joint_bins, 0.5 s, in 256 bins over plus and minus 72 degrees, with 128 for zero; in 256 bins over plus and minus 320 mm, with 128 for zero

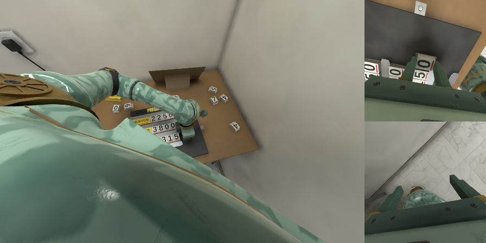R joints -27 5 -10 70 134 58 94, 55 -313 562, -3 -39 -92, -96 -23 13, 110. L joints 50 40 -87 121 80 -103 -110, 295 136 850, 0 -1 -100, -70 -71 0, 39. Torso joints 398. Base. Head 32 63. Camera 100 33 1415, 39 24 -89, 53 -85 0

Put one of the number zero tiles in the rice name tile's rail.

128 128 128 128 128 128 128 255 125 128 127 124 122 133 124 67 128 128 128 128 128 128
